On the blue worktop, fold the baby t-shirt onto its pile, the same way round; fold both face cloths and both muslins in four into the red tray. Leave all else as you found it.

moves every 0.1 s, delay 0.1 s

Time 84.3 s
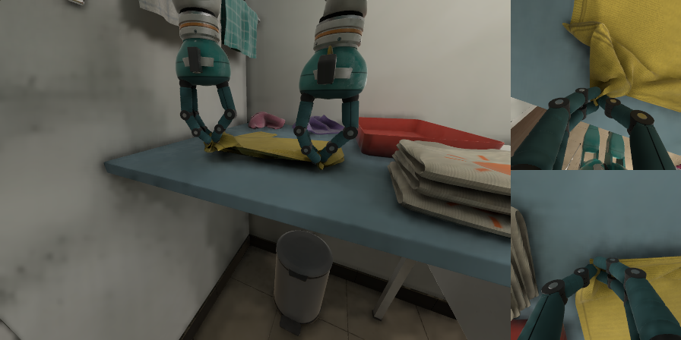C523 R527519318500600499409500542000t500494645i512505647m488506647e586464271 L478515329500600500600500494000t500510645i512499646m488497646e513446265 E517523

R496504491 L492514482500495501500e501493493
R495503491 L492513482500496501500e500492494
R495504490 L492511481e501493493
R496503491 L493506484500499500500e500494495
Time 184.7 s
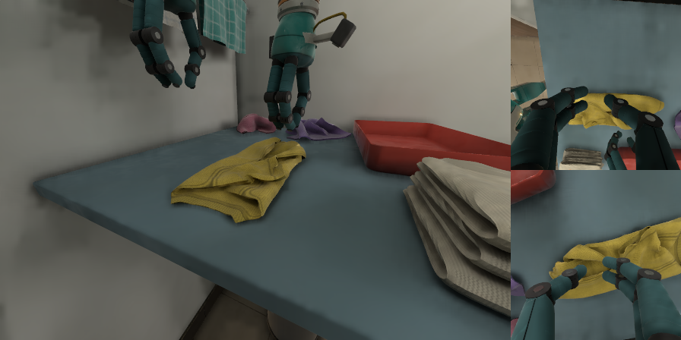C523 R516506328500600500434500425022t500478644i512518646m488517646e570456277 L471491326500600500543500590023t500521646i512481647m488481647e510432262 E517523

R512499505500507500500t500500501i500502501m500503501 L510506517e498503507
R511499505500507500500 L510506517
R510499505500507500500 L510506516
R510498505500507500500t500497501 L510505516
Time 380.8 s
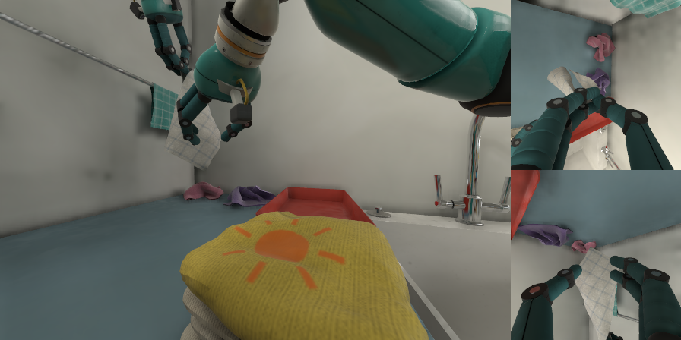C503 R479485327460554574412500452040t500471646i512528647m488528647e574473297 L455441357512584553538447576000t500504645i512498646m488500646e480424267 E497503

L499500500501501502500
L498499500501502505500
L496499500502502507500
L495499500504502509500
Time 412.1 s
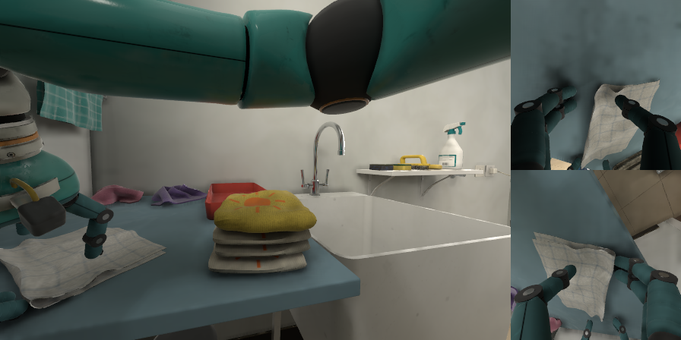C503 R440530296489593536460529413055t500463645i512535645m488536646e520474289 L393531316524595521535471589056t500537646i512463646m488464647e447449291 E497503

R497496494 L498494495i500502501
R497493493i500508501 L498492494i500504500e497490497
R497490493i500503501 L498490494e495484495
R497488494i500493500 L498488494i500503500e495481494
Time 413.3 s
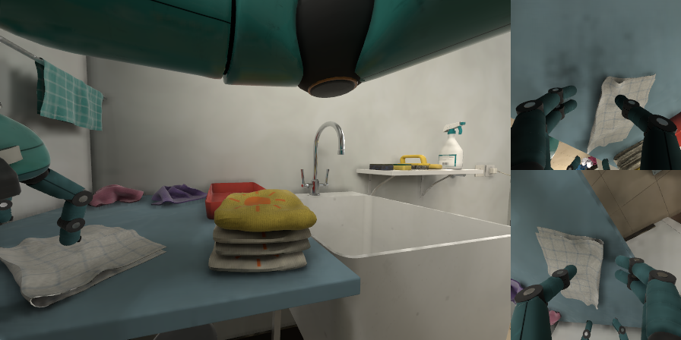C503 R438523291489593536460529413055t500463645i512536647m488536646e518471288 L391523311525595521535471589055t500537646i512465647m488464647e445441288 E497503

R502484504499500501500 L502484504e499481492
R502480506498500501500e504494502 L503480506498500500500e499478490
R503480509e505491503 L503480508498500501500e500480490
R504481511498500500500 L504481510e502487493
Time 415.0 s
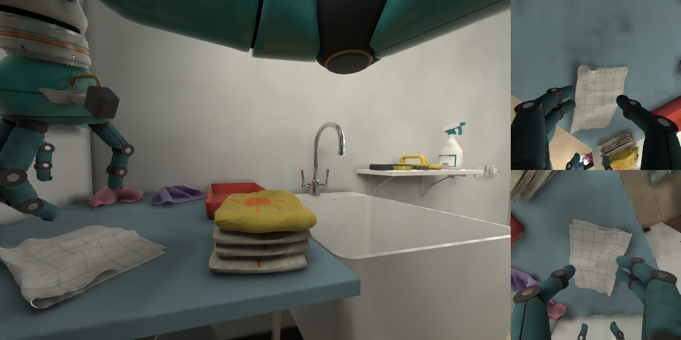C503 R443508304488595528469524408059t500461645i512537647m488537646e524463291 L397507321523596516532477592060t500539646i512462647m488462647e448429282 E497503

R507504514495486493500 L513500501497493499500
R507503514496486495500 L514499501498492499500
R507503515495485496500 L515500500497492500500
R507501515495485497500 L516500500497491500500
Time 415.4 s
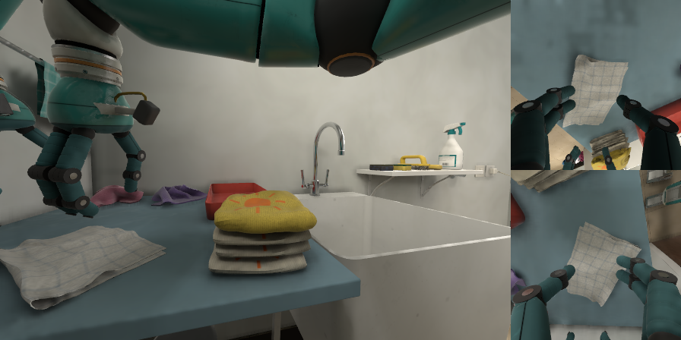C503 R447510310492598519491518402059t500461645i512538647m488538646e525464291 L402507321522596515522480595060t500539646i512462647m488462647e454430282 E497503

R507501515495485497500 L518500500497490499500e520509500
R507501515495485498500 L521500499497488499500e526514500
R507500515495484499500 L524501498496486500500e528510496
R507499514496485500500 L525501498496485500500e527506493
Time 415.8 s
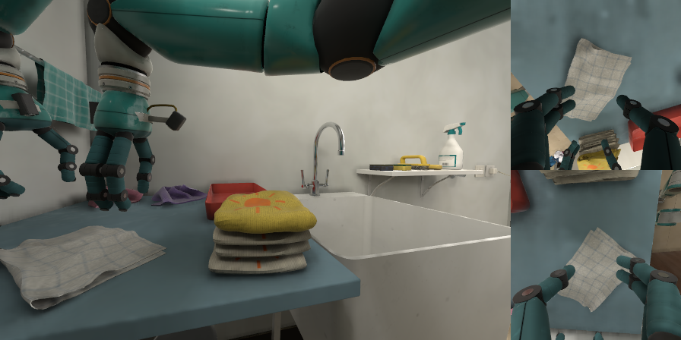C503 R450510317492599508517509402060t500461645i512538647m488538646e526465292 L411507321520597514504485599060t500539646i512462647m488462647e467435280 E497503

R506499513497487501500 L525501497496485500500
R504499511497489501500 L525502496496485500500
R504500510497490501500 L525503495496484499500
R504498509498491502500 L523502494496484500500
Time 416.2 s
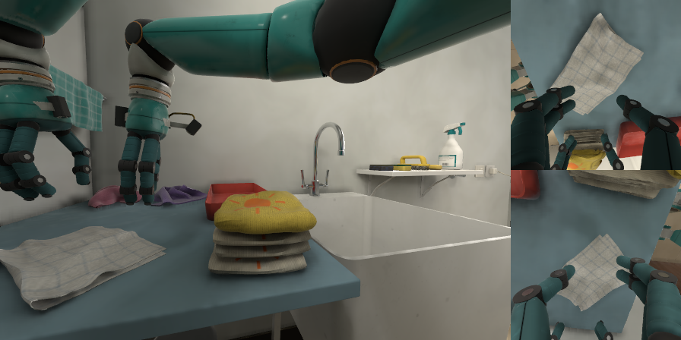C503 R452510321490600501534504406060t500461645i512538647m488538646e526465292 L421508319517598512484490598060t500539646i512462647m488462647e476437278 E497503

R504498508499491502500 L522502494496484500500
R504498508499492502500 L522503493497484500500e522504487
R503498508499493502500 L520503493498485501500
R502499506499495502500 L516502494498488501500
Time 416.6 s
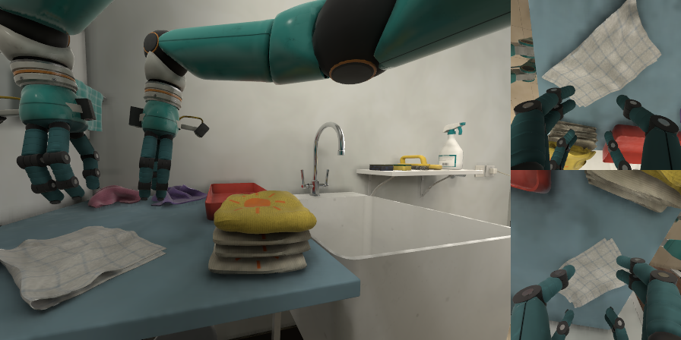C503 R454509325487599496547503412060t500461645i512538647m488538646e526465292 L432509316513599511458496591060t500539646i512462647m488462647e489441271 E497503

R501499503499496501500 L511503495498491500500
L506502498
R500500500
L500500500500500500500
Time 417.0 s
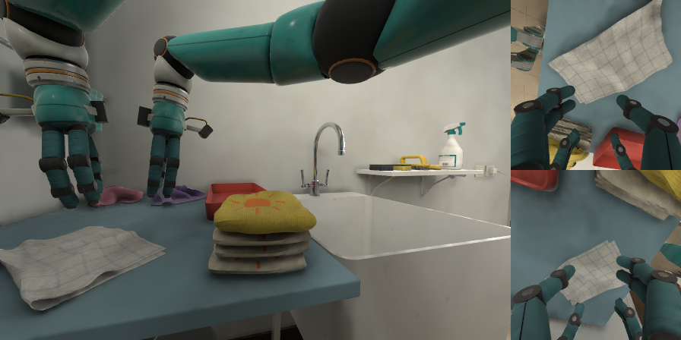C503 R455509326486599495551503414060t500461645i512538647m488538646e526465292 L436510314511599510449497586060t500539646i512462647m488462647e492442269 E497503

hold
hold
B502497505
B506492514
B511486524
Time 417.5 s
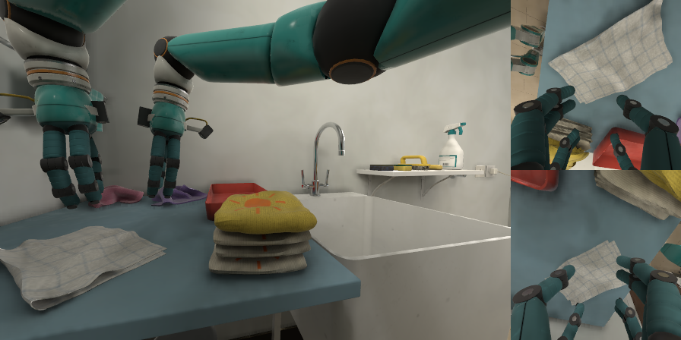C503 R455509326486599495551503414060t500461645i512538647m488538646e527466293 L436510314511599510448497586060t500539646i512462647m488462647e492442269 E497503

B515480533
R501500502 B518475541
B521472548
B524469554
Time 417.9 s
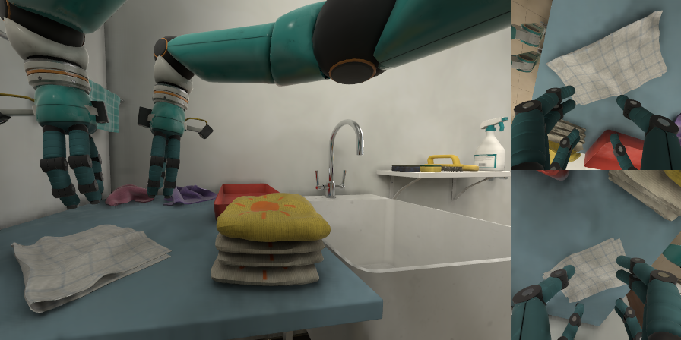C503 R455509327486599495551503414060t500461645i512538647m488538646e526465292 L436510314511599510449497586060t500539646i512462647m488462647e492442269 E497503

L500500501 B526467557
B527466559
B527466559
B526467558
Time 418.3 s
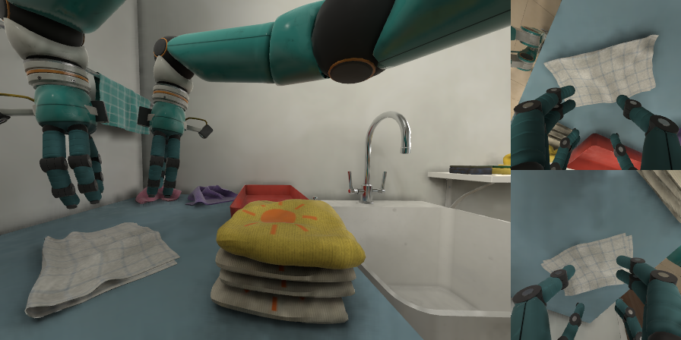C503 R455509327486599495551503414060t500461645i512538647m488538646e526465292 L436510314511599510449497586060t500539646i512462647m488462647e492442269 E497503

B524469554
B522472549
B519475543
B515480536
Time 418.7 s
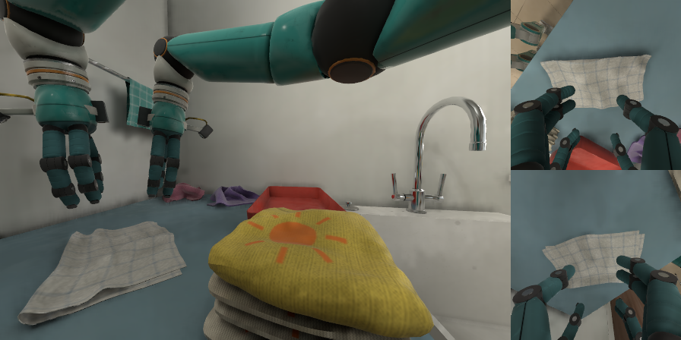C503 R455509327486599495551503414060t500461645i512538647m488538646e526465293 L436510314511599510449497586060t500539646i512462647m488462647e492442270 E497503

B511485527
B507490517
B503495507
hold
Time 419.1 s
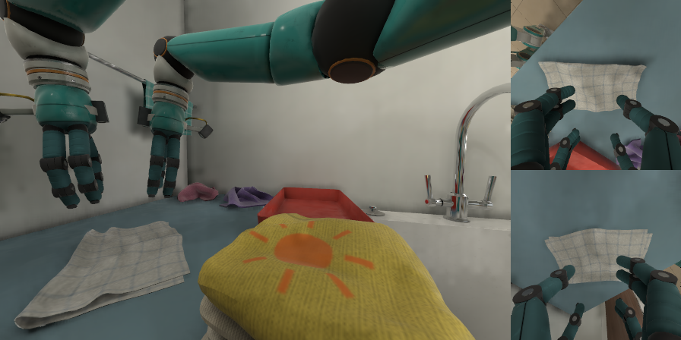C503 R455509327486599495551503414060t500461645i512538647m488538646e526465292 L436510314511599510449497586060t500539646i512462647m488462647e492442269 E497503

hold
hold
hold
hold
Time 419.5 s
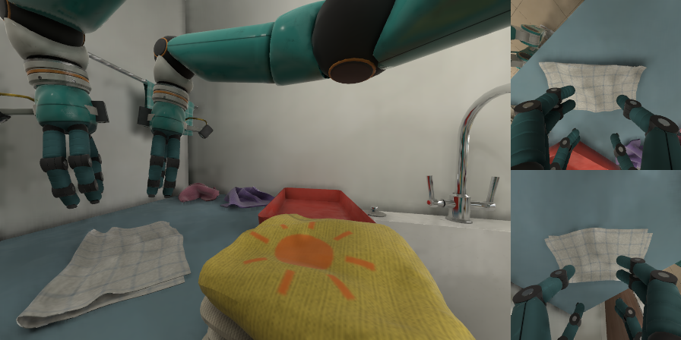C503 R455509327486599495551503414060t500461645i512538647m488538646e526465292 L436510314511599510449497586060t500539646i512462647m488462647e492442269 E497503

R501505501 L501506501
R501512501499499499500 L501512501499499499500
R501520502498499499500 L501519502498499499500
R501524502498499499500 L501524503498499499500
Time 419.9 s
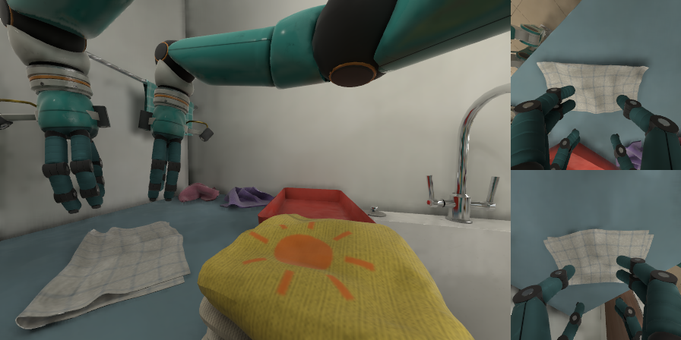C503 R455512327487599494552501414060t500461645i512538647m488538646e526468292 L436514314512599509448498585060t500539646i512462647m488462647e491445270 E497503

R502526503498498499500 L502527502498499499500
R501527502498498499500 L501527501498499499500
R500527500498499499500 L500526500498499499500e495509507
R500525500499499499500 L500525501499499499500
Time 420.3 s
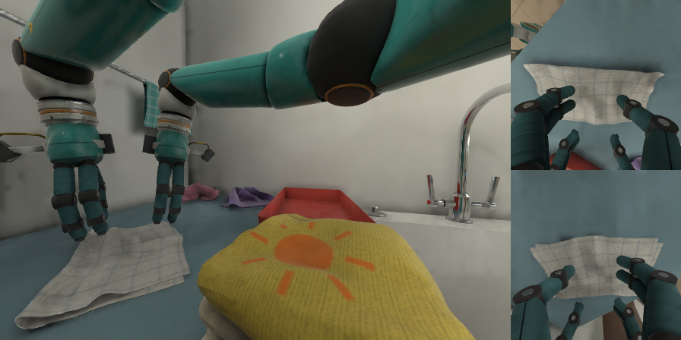C503 R455524327488599490554498416060t500461645i512538647m488538646e524474291 L437525315513599506447502585060t500539646i512462647m488462647e490451273 E497503

R500521501499500499500 L500521501499500499500
R500515500499500499500 L500515500
R500508500 L500508499
hold
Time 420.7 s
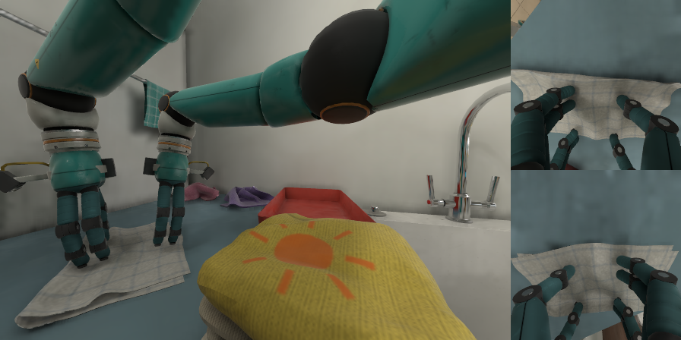C503 R456531328489599488554496416060t500461645i512538647m488538646e522477290 L437533315514599505447504584060t500539646i512462647m488462647e489453275 E497503

L500500500
hold
R500500500
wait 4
R500501500 L499501500
R500502500
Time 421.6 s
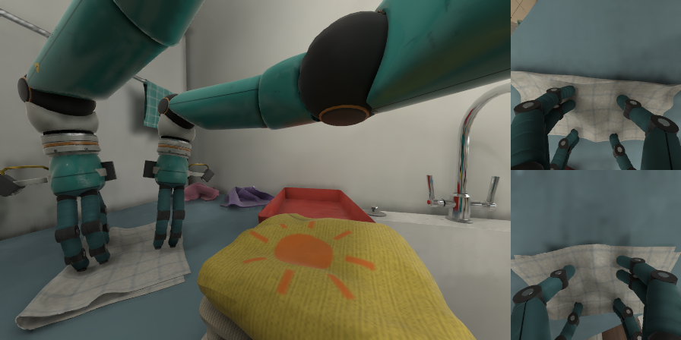C503 R455532328490599488554496416060t500461645i512538647m488538646e522477290 L437533315514599505447504584060t500539646i512462647m488462647e489454275 E497503

L500501500
hold
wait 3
R499500500
hold
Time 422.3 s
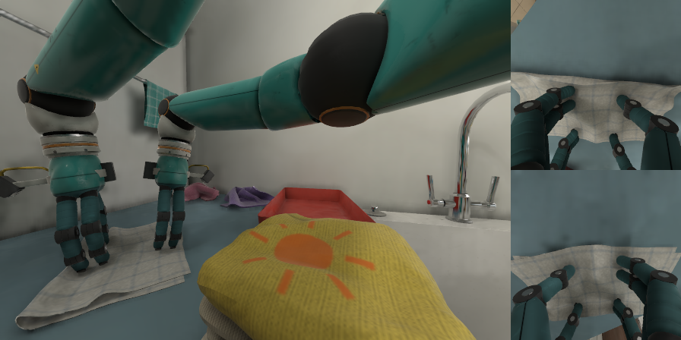C503 R455533328490599488554496416060t500461645i512538647m488538646e522478290 L437534315514599505447504584060t500539646i512462647m488462647e489454275 E497503

hold
hold
R500501500 L500501500
L500502500
hold
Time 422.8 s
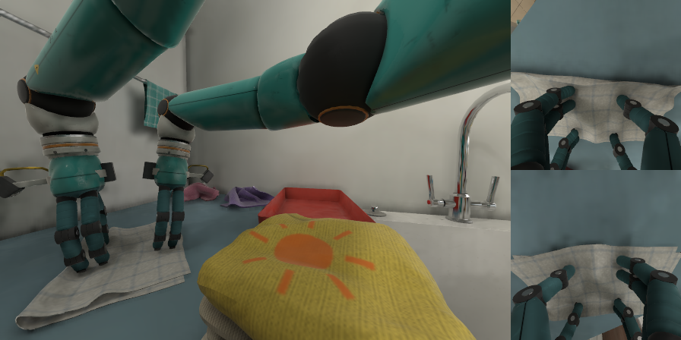C503 R455533328490599488554496416060t500461645i512538647m488538646e522478290 L437534315514599505447504584060t500539646i512462647m488462647e489454275 E497503

R500501500
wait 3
R500501500 L500501500
L500502500
R500501500
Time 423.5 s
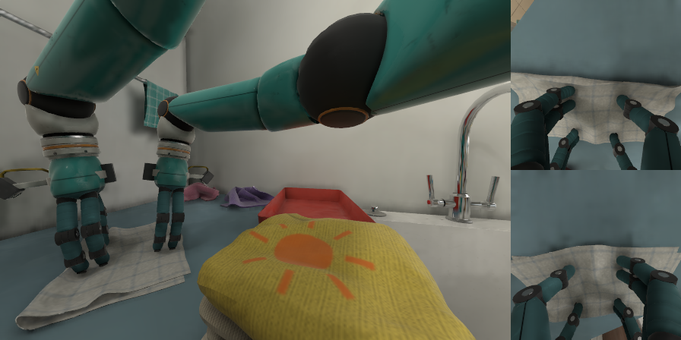C503 R455533328490599488554496416060t500461645i512537647m488538646e522478290 L436534315514599505447503584060t500539645i512462647m488462647e489454275 E497503

L500502500
Ri500501500
R500501500
hold
R500502500
R500503500
hold
Ri500502500
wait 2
Rt500505500i500496500m500495500 Lt500495500i500505500m500505500
R500502500
Ri500495500 Lm500505500
Rt500505500i500495500m500495500 Lt500495500i500505500m500505500
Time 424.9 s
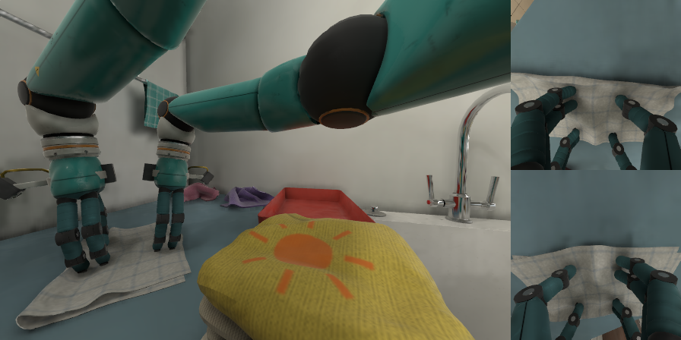C503 R455533328489599489554496416054t500464645i512535646m488534646e522478290 L436534315514599505447503584053t500536645i512465647m488466647e489454275 E497503

Rt500505500m500495500 Lt500495500i500505500m500505500
Rt500505500i500495500m500495500 Lt500495500i500505500m500505500
Rt500505500m500495500 Lt500495500i500505500m500505500
Rt500505500i500496500m500495500 Lt500495500i500505500m500505500
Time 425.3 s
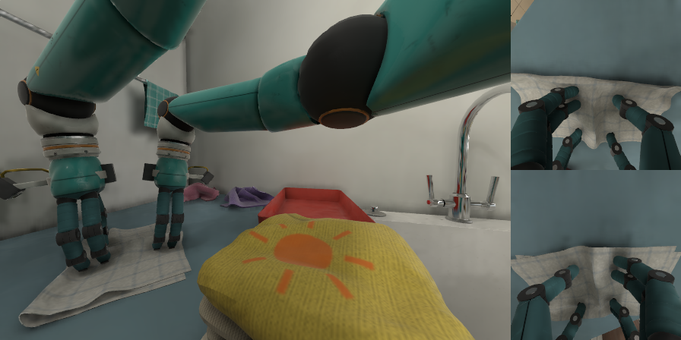C503 R455533328489599489554496416046t500467645i512532646m488529647e522478290 L436534315514599505447503584046t500532646i512468647m488471647e489454275 E497503

Rt500505500i500496500m500495500 Lt500495500i500505500m500505500
Rt500505500i500496500m500495500 Lt500495500i500505500m500505500
Rt500505500i500496500m500495500 Lt500495500i500505500m500505500
Rt500505500i500496500m500495500 Lt500495500i500505500m500505500
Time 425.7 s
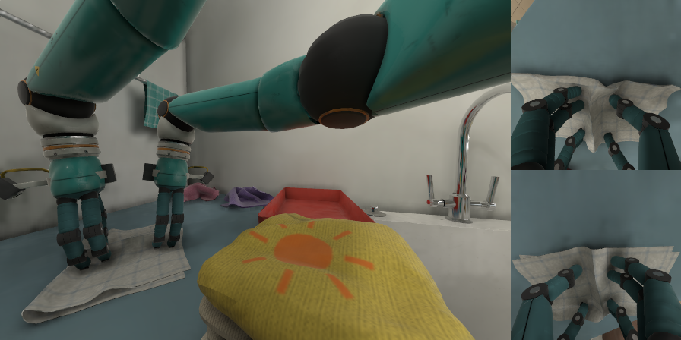C503 R455533328490599489554496416037t500472645i512529646m488524646e522478290 L436534315514599505447503584036t500527646i512472647m488477647e489454275 E497503

Rt500505500i500496500m500495500 Lt500495500i500505500m500505500
Rt500505500i500496500m500495500 Lt500495500i500505500m500505500
Rt500505500i500496500m500495500 Lt500495500i500505500m500505500
Rt500505500i500496500m500495500 Lt500495500i500505500m500505500
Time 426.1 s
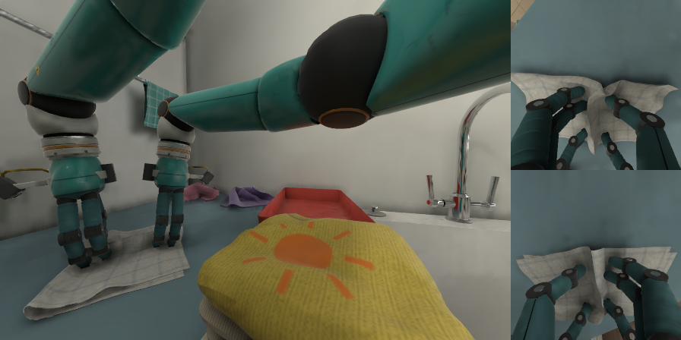C503 R455533328490599488554496416027t500478645i512525646m488518647e522478290 L437534315514599505447504584025t500521645i512477646m488482647e489454275 E497503

Rt500504500m500495500 Lt500495500m500506500
Rt500504500i500496501m500495500 Lt500495500i500504500m500506500
Rt500504500m500495500 Lt500495500i500504500m500506500
Rt500504500i500496500m500495500 Lt500495500i500504500m500506499
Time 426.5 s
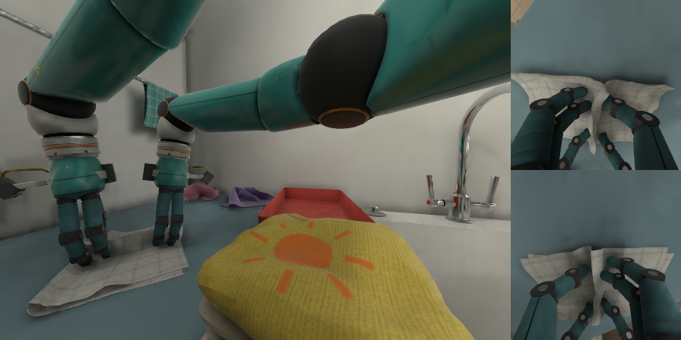C503 R455533327490599488554496416018t500482645i512522646m488513647e522478290 L437534315514599505447504584015t500516645i512481646m488488647e489454275 E497503

Rt500504500i500495500m500495500 Lt500495500i500504500m500506499
Rt500504500m500495500 Lt500495500i500504501m500506500
Rt500505500i500496500m500495500 Lt500495500i500504501m500506500
Ri500496500m500495500 Lt500494500i500504501m500506500
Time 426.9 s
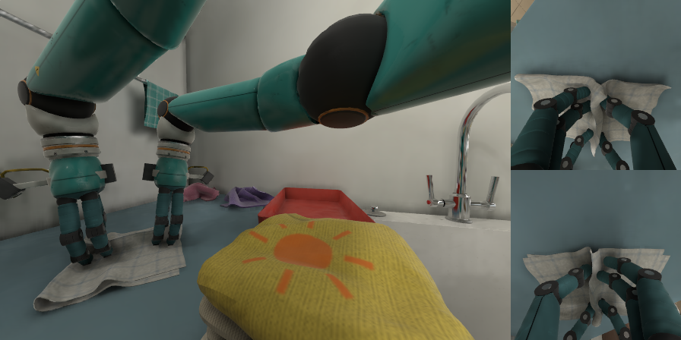C503 R455533327490599488554496416008t500487645i512518646m488507647e521478290 L437534315514599505447504584005t500511646i512485647m488492648e489454275 E497503

Rt500505500i500496500m500494499 Lt500494500i500505500m500508499
Rt500505500m500494499 Lt500498499i500506499
Rt500505500i500496500 Li500507499m500504498
Rt500501499i500496500m500497499 Li500507499
Rt500500499i500496500
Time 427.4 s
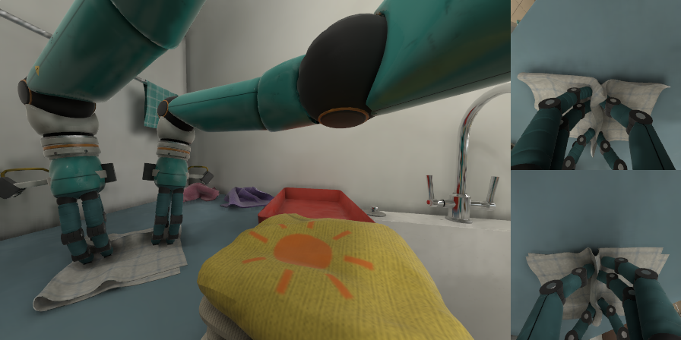C503 R455533328490599488554496416003t500490647i512515646m488506648e522478290 L437534315514599505447504584003t500511647i512489647m488493649e489454275 E497503

Ri500496500 Lt500492497i500504498m500508497
Ri500495500 Lt500481491i500512494m500517492
Rm500498499 Lt500471483i500520489m500525487
Ri500495500 Lt500469481i500523488m500527485
Ri500495500
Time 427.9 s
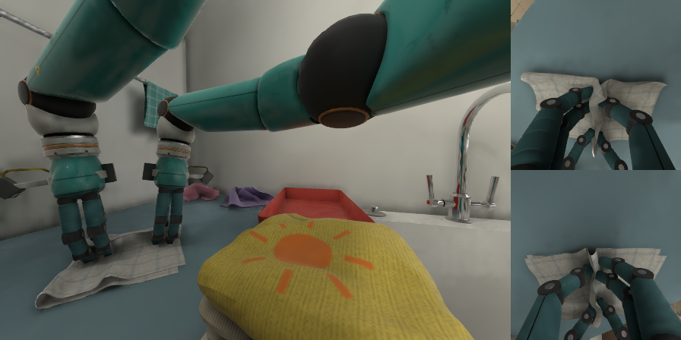C503 R455533327490599488554496416002t500488646i512511647m488504647e522478290 L437534315514599505447504584000t500509645i512491646m488494648e489454275 E497503

Ri500495500
Ri500495500
Ri500495500
Ri500495500
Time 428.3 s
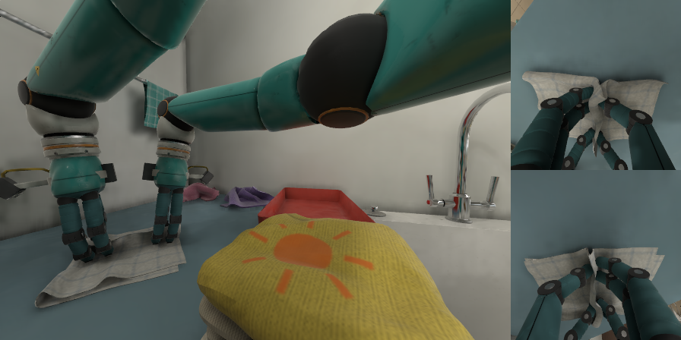C503 R455533327490599488554496416000t500489646i512507647m488504647e522478290 L437534315514599505447503585000t500509645i512492646m488494648e489454275 E497503

Ri500495500
Rt500502499i500499499m500498499
Rt500513494i500492496m500490495
Rt500524487i500484491m500482490
Rt500530482i500478488m500476487
Rm500477487
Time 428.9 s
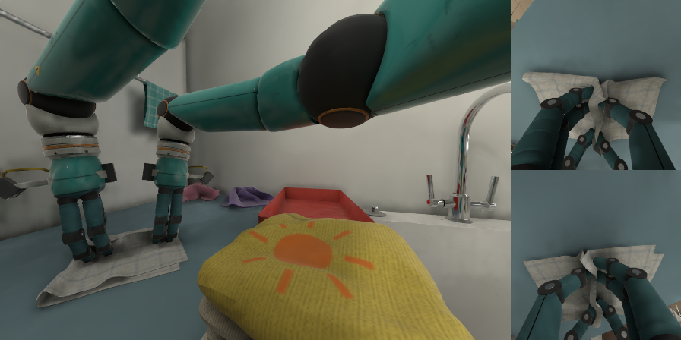C503 R455533327490599488554496416000t500491645i512503645m488503646e522478290 L437534315514599505447503585000t500509645i512492646m488494648e489454275 E497503

hold
Li500521489
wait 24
R501498501 L499499500
R501493501 L499494500
R500486501501500501500 L499488500
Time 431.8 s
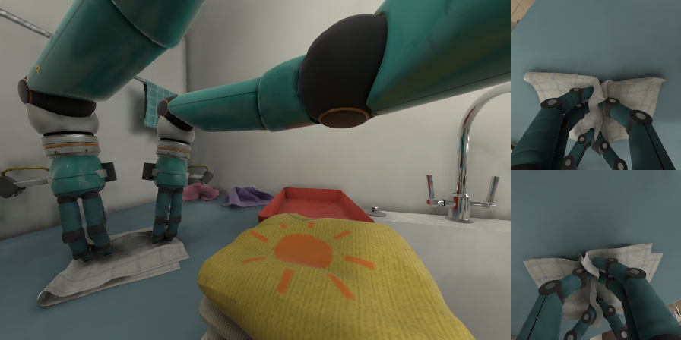C503 R455533327490599488554496416000t500491645i512502645m488503646e522478290 L437533315514599505447504585000t500509645i512492646m488494648e489454275 E497503

R500482501 L500483499501499500500
R501481500501500501500 L500481499501500501500
R501480500 L500480499501500501500
R500480500502501501500 L500481500502500501500
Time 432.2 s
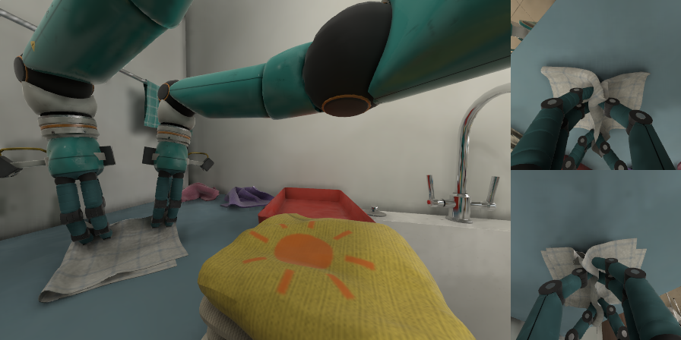C503 R455525327488599490554498416000t500491645i512502645m488503646e523475291 L437526315514599506447502584000t500509645i512492646m488494648e490451274 E497503

R500481500503501501500e506487503 L500481500502500501500e503488493
R501481500502500501500 L500481499502500502500e503488493
R501480500502500501500 L500480500502499502500
R500482500502500501500 L500481499502499501500
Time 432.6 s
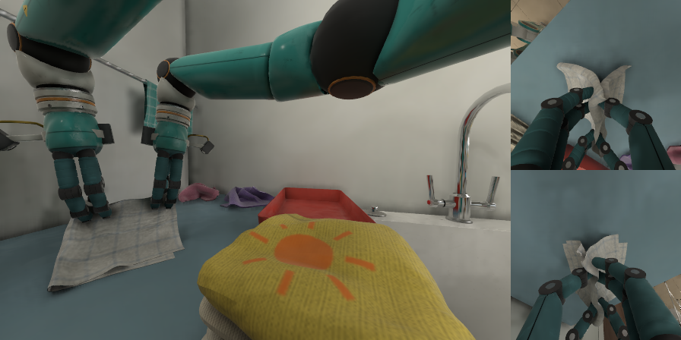C503 R455515327487599493554502416000t500491645i512502645m488503646e526469292 L437516315511599510446498584000t500509645i512492646m488494648e492445270 E497503

R500480501502500502500 L500479500502500501500
R501481500502501502500 L500481500502501502500
R501481500502502501500 L500482501502502502500
R501481501503503501500 L500481502503502501500
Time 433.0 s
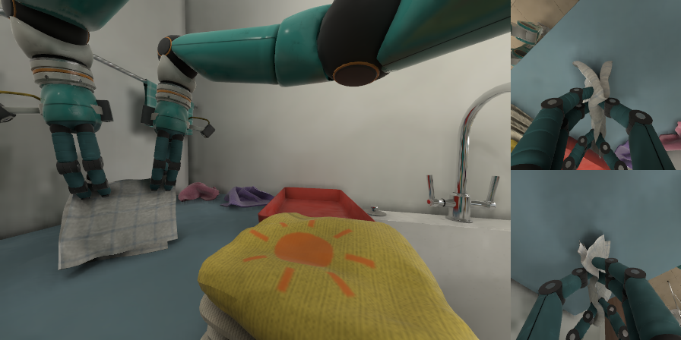C503 R455506328484599497552506415000t500491645i512502645m488503646e528465293 L437507315509599513447494585000t500509645i512493646m488494648e493442267 E497503

R501481501503503502500 L500481503503503501500
R502482502502503502500 L501481504502503502500e501490494
R503482503502504502500 L501481505502503502500
R503481503503504501500 L500481506503503502500
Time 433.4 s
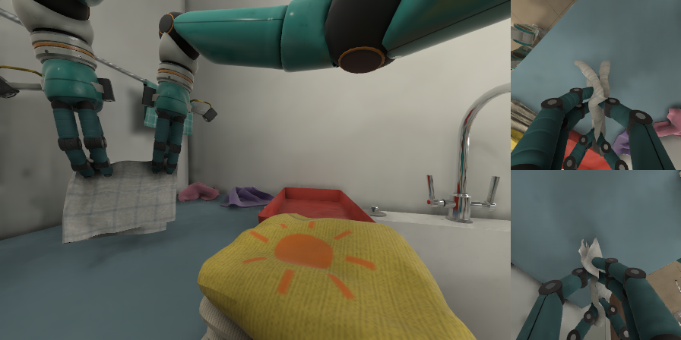C503 R456499328482598501548510413000t500491645i512502645m488503646e530462293 L437500317508598516450490586000t500509645i512493646m488494648e494440265 E497503

R503483504503503501500 L500483506503503501500
R502485504502503501500 L501485505502502501500
R502490502501502501500 L500490503501501501500
R501495501 L500495502
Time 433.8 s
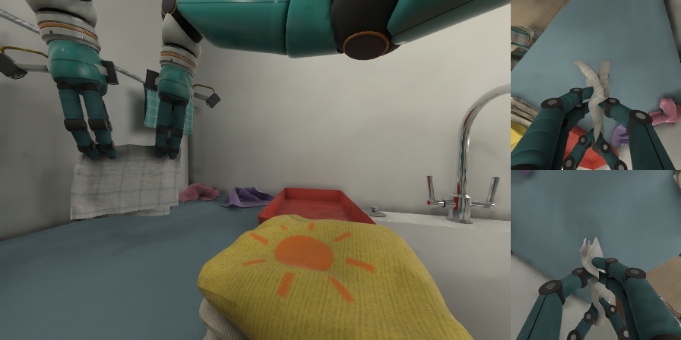C503 R457492330480598506544514411000t500491645i512502645m488503646e532458293 L437493319507598519454486588000t500509645i512493646m488494648e494437264 E497503

hold
hold
R500500500
hold
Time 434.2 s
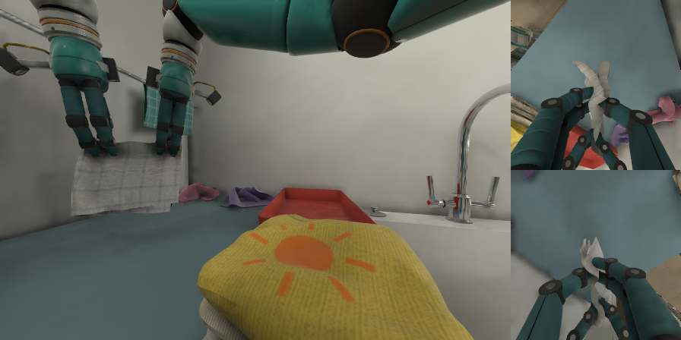C503 R457492330480598506544514411000t500491645i512502645m488503646e532458293 L437493319507598520454485588000t500509645i512493646m488494648e494437264 E497503

hold
hold
hold
hold
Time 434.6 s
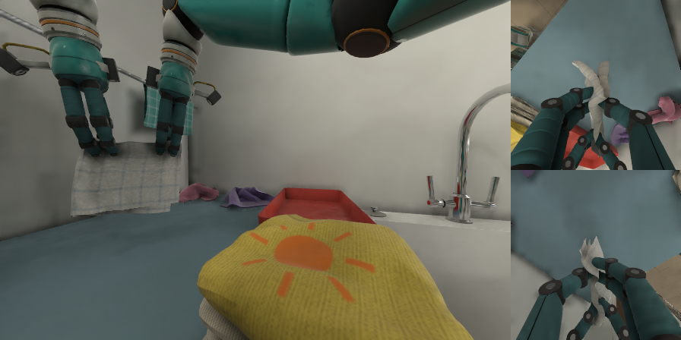C503 R457492330480598506544514411000t500491645i512502645m488503646e532457293 L437493319507598520454485588000t500509645i512493646m488494648e494437264 E497503

hold
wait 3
B500500499
B500499490
B500496473
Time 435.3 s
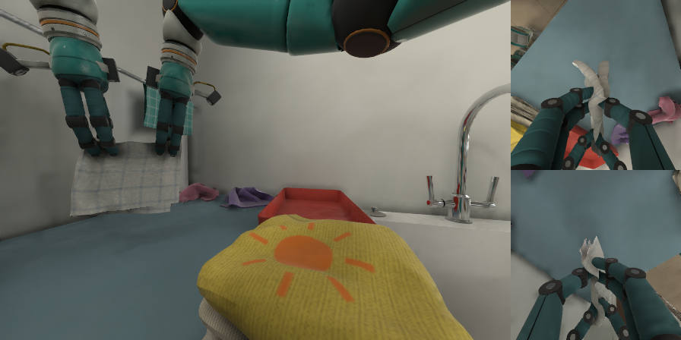C503 R457492330480598506544514411000t500491645i512502645m488503646e532458293 L437493319507598520454486588000t500509645i512493646m488494648e494437264 E497503

B499492456
B499489444
B499489438
B499490439
